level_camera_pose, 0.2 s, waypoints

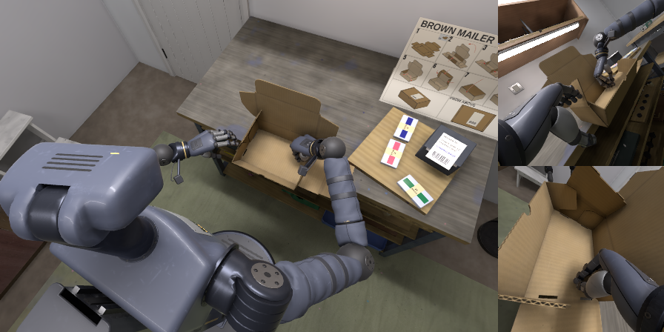R 89 905 447, 1 100 1, -66 0 75, 0, tips 9 41 123, 20 44 123, 4 53 125, -13 51 121, -28 52 109. L -170 840 465, 60 76 24, -74 64 -20, 81, tips 15 1 124, 21 -96 125, 4 -95 125, -13 -95 122, -27 -95 107. Base. Camera 1722, -10 90 42, 99 11 0
R522726362501600501434500575000t500500500i500500500m500500500r500500500l500500500 L457710366560576524426564480081t500500500i500500500m500500500r500500500l500500500 B500500500

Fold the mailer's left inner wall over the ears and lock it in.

R523730362500600500434500575000t507516494i500496499m500495498r500498499 L460711365558576527427564476086t500502500i502495500m500498500r500498500l499497499
